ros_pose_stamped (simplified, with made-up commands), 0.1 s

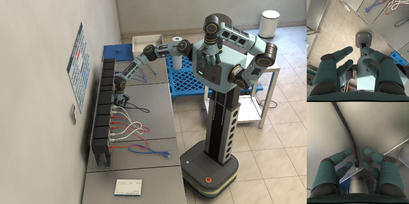R 479 -509 893, 8 -6 -99, 98 20 6, 27, tips 18 -21 131, 19 22 131, -19 21 131, -19 -22 131. L 317 155 1500, 0 0 -100, 0 -100 0, 22, tips 19 19 131, 19 -19 131, -19 -19 131, -19 19 132. Base. Camera 1258 905 2325, -46 -59 -67, -76 65 -6
right_pose: {position: {x: 0.4791, y: -0.5094, z: 0.8927}, orientation: {x: 0.633, y: 0.773, z: 0.000, w: 0.051}}
right_gripper: {position: 0.0266}
right_thumb: {thumb_x: 0.0182, thumb_y: -0.0213, thumb_z: 0.1308}
right_index: {index_x: 0.0186, index_y: 0.0215, index_z: 0.1309}
right_middle: {middle_x: -0.0186, middle_y: 0.0205, middle_z: 0.1306}
right_ring: {ring_x: -0.0186, ring_y: -0.0216, ring_z: 0.1309}
left_pose: {position: {x: 0.3172, y: 0.1553, z: 1.4998}, orientation: {x: 1.000, y: 0.001, z: -0.001, w: 0.000}}
left_gripper: {position: 0.0216}
left_thumb: {thumb_x: 0.0186, thumb_y: 0.0188, thumb_z: 0.1311}
left_index: {index_x: 0.0186, index_y: -0.0189, index_z: 0.1311}
left_middle: {middle_x: -0.0186, middle_y: -0.0194, middle_z: 0.1313}
left_ring: {ring_x: -0.0186, ring_y: 0.0194, ring_z: 0.1315}
base: {forward: 0.0000, left: 0.0000, turn_left: 0.000}

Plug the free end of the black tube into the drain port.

right_pose: {position: {x: 0.4791, y: -0.5086, z: 0.8826}, orientation: {x: 0.634, y: 0.771, z: 0.001, w: 0.053}}
right_gripper: {position: 0.0265}
right_thumb: {thumb_x: 0.0182, thumb_y: -0.0211, thumb_z: 0.1307}
right_index: {index_x: 0.0186, index_y: 0.0216, index_z: 0.1307}
right_middle: {middle_x: -0.0186, middle_y: 0.0206, middle_z: 0.1305}
right_ring: {ring_x: -0.0186, ring_y: -0.0215, ring_z: 0.1309}
left_pose: {position: {x: 0.3166, y: 0.1560, z: 1.4998}, orientation: {x: 1.000, y: 0.001, z: -0.001, w: 0.001}}
left_gripper: {position: 0.0220}
left_thumb: {thumb_x: 0.0186, thumb_y: 0.0192, thumb_z: 0.1316}
left_index: {index_x: 0.0186, index_y: -0.0195, index_z: 0.1312}
base: {forward: 0.0001, left: -0.0001, turn_left: 0.000}
